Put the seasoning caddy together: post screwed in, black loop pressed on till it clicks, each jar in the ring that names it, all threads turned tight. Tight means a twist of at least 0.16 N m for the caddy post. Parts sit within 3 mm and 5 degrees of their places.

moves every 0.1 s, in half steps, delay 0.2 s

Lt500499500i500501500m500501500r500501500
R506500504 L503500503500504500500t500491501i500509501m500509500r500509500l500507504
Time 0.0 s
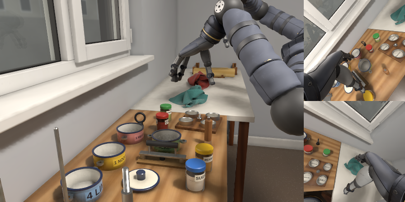C516 R564519527500600500422500563096t515488623i521606624m504606625r487607622l472604602e630482577 L529538441500600500578500437096t515512623i521394624m504394625r487393622l472396602e567540367

R513500512e519492510 L507500506500512500500t500489501i500513501m500512500r500512500l500509505
R526500529e540482521 L513506512500524500500t500485501i500514501m500512500r500512500l501509504
R541498547e556488535 L521514518500538500500t500487500i500512500m500512500r500512500l501510504
R557498562e570506551 L531532525500552500500t500487500i500512500m500512500r500512500l500508503
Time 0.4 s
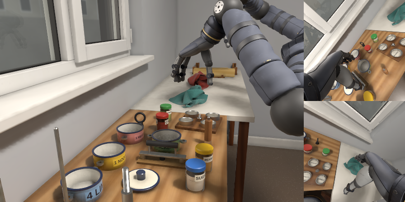C516 R566519529500600500422500563096t515488623i521606624m504606625r487607622l472604602e631482578 L529538442500600500574500432083t515503624i521405625m504403625r487403622l472403606e567541367

R566500576e584518559 L535554532500564500500t500494500i500510500m500512500r500512500l500510502
R566500576 L538570533500570500500t500494500i500505500m500505500r500505500l500506500
R558500564 L538582533500570500500t500496500i500503500m500505500r500504500l500504500
R543500546 L535582530500564500500t501483498i500508499m500503499r500502500l500502500
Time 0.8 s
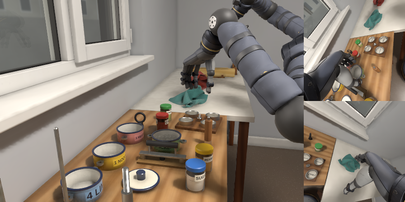C516 R579519544500600500422500563096t515488623i521606624m504606625r487607622l472604602e647482589 L536548448500600500539500408056t515490624i521419626m504418625r488417622l473415610e569545367

R526500529 L528572524502556499500t500498500i500501500m500502500l500502500
R512500515 L521554518502542499500t501484497i500509499m500506499
R504500505 L512536510500526500500t499507501i500496501m500500501
L507518506500512500500i500497500m500499500
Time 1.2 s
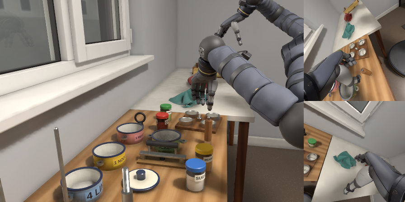C516 R587519553500600500422500563096t515488623i521606624m504606625r487607622l472604602e660486596 L543564454500600500494500400043t516480624i521424625m504421625r488420622l473418609e572548366

L503504503500504500500i500494500
Lt500504500
L500500500
hold
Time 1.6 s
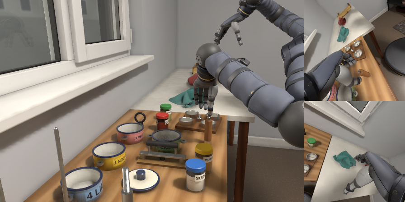C516 R587519553500600500422500563096t515488623i521606624m504606625r487607622l472604602e661487596 L545568455500600500485500401049t515485625i521421625m504421625r488420622l473418609e571547367

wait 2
L499508498
L499518498
L500530500e514508493
L500540500501500502500e517506494
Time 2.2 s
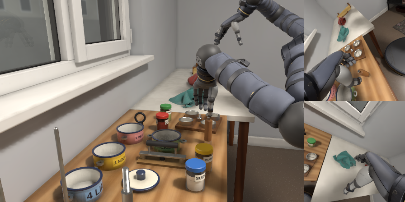C516 R587519553500600500422500563096t515488623i521606624m504606625r487607622l472604602e661487596 L545569455500600500485500401050t515486624i521421625m504421625r488420622l473418609e571548366

L500544500
L500542500t500495500i500504500m500504500r500504500l500504500
L500538500i500505500m500505500r500505500l500505500
L500532500t500495500i500505500r500505500l500505500
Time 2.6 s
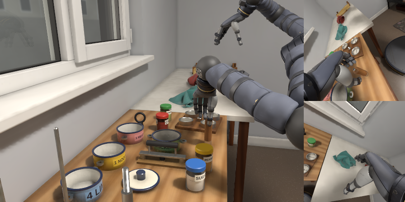C516 R587519553500600500422500563096t515488623i521606624m504606625r487607622l472604602e661487596 L545578455500600500485500401050t515486624i521421625m504421625r488420622l473418609e575549366

L500522500t500496500i500505500m500505500r500505500l500505500
L500514500t500496500i500505500m500504500r500505500l500505500
Li500505500m500504500r500505500l500505500
Lt500496500i500504500m500504500r500505500l500505500
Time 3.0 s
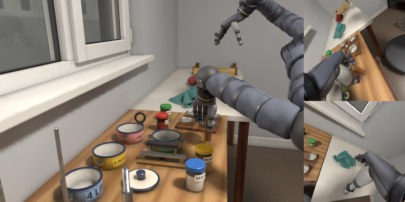C516 R587519553500600500422500563096t515488623i521606624m504606625r487607622l472604602e661487596 L544584455500600500485500401038t515480624i521427625m504427625r488426622l472425609e577551365

Lt500496500i500504500m500504500r500505500l500505500
Lt500496500i500504500m500504500r500505500l500505500
Lt500496500i500504500m500504500r500505500l500505500
Lt500496500i500504500m500504500r500505500l500505500
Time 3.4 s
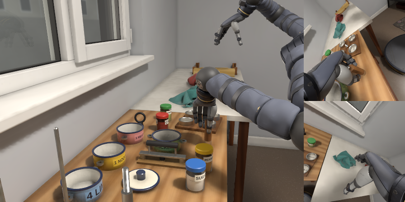C516 R587519553500600500422500563096t515488623i521606624m504606625r487607622l472604602e661487596 L544585455500600500485500401028t515475624i521432625m504432625r488433622l472431609e577551365

Lt500496500i500505500m500504500r500505500l500505500
Lt499500500i501500500m500504500r500505500l500505500
Li500499500m500504500r500505500l500505500
Lm500502500r500505500l500505500
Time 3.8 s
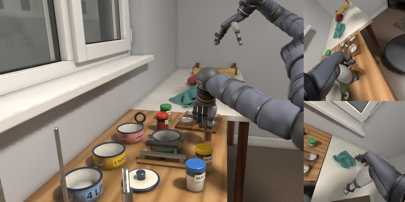C516 R587519553500600500422500563096t515488623i521606624m504606625r487607622l472604602e661487596 L544585455500600500485500401021t515473625i521436626m504436625r488439622l472437609e577551365

Lt501490498i499506499m500501499r500501500l500501500
Lt502484496i499509498m500501499e505524509
Lt501488497i500507498r500499500e511550517
Lt501488497i500508498m500503499e512560526
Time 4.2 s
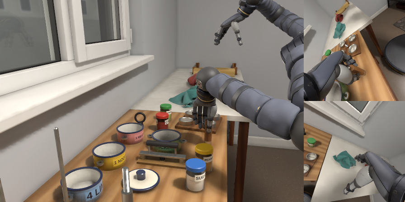C516 R587519553500600500422500563096t515488623i521606624m504606625r487607622l472604602e661487596 L544585455499600500485500401020t515472624i521436626m504438625r488443622l472442609e577551365

Lt501487496i500509497m500504498e511562530
Lt502486496i499510497e511562536
Lt502485496i499511497m500505498r500501500e511562541
Le510562545
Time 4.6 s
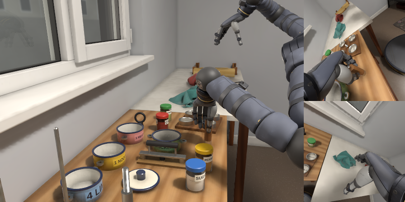C516 R587519553500600500422500563096t515488623i521606624m504606625r487607622l472604602e661487596 L544585455499600500485500401019t515470624i521436626m504437625r488442622l472441609e579563371

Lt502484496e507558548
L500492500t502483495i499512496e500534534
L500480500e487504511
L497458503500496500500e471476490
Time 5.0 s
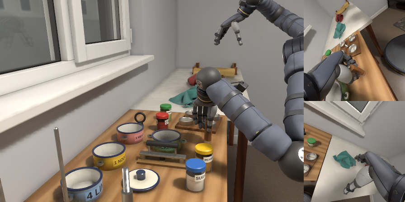C516 R587519553500600500422500563096t515488623i521606624m504606625r487607622l472604602e661487596 L545585455500600500485500401018t515470624i521436626m504438625r488443622l472441609e581577381

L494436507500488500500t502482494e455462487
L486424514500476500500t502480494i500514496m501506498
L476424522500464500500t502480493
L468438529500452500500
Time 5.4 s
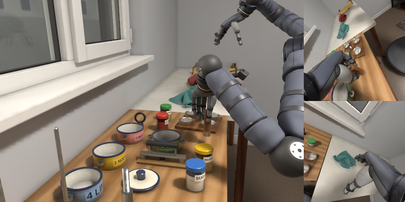C516 R587519553500600500422500563096t515488623i521606624m504606625r487607622l472604602e661487596 L543574456499600500492500400018t515470624i521436626m504438625r488443622l472441609e575573381

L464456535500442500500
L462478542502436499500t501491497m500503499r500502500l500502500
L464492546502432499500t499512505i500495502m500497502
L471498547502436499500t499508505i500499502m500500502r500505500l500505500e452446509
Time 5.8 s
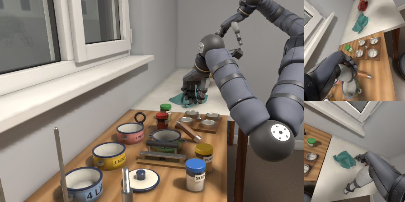C516 R587519553500600500422500563096t515488623i521606624m504606625r487607622l472604602e661487596 L536562463500600499530499405000t516455620i521446623m504443623r488443622l472441609e563563381

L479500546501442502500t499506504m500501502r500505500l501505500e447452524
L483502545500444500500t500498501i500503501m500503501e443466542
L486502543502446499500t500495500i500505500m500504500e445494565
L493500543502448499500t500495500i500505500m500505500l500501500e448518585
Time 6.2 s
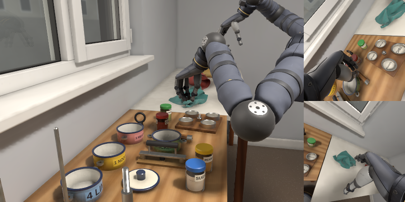C516 R587519553500600500422500563096t515488623i521606624m504606625r487607622l472604602e661487596 L530561473500600499570499429004t515463624i521444625m504444625r488448622l472446609e552551383

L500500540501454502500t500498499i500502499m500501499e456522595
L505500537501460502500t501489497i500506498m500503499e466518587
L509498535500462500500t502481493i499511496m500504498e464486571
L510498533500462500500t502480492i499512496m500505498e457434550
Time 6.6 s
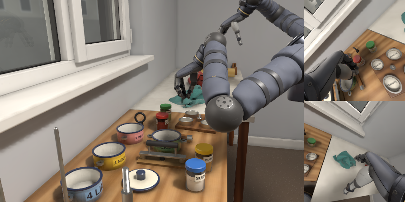C516 R587519553500600500422500563096t515488623i521606624m504606625r487607622l472604602e661487596 L529562482500600500591500459000t515459624i521447625m504447625r488449622l472447609e541553400

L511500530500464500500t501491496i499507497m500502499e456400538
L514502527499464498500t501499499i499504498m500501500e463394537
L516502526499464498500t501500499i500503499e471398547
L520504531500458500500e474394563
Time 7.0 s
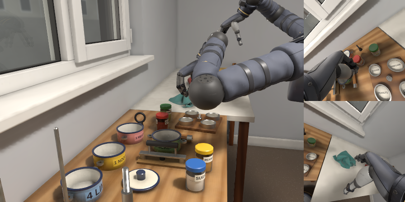C516 R587519553500600500422500563096t515488623i521606624m504606625r487607622l472604602e661487596 L531561489500600500599500487000t514455623i521448626m504448624r488449622l472447609e532541412

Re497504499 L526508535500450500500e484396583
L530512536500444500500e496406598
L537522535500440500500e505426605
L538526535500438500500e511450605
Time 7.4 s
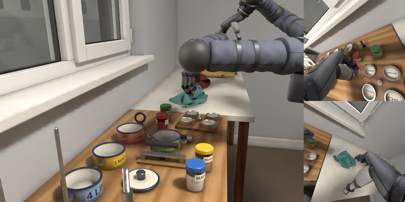C516 R587518553500600500422500563096t515488623i521606624m504606625r487607622l472604602e660487596 L536563496500600500598500521000t514458623i522448626m504449625r488449622l472447609e526519427

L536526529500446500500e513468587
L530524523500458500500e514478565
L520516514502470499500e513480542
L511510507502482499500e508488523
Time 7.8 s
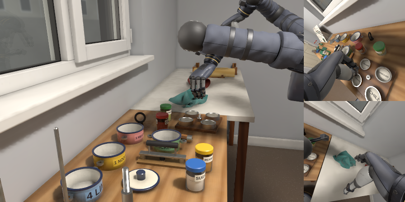C516 R587519553500600500422500563096t515488623i521606624m504606625r487607622l472604602e660487596 L544569503500600499580500560000t514458623i522448626m504449625r488449622l472447609e528506448

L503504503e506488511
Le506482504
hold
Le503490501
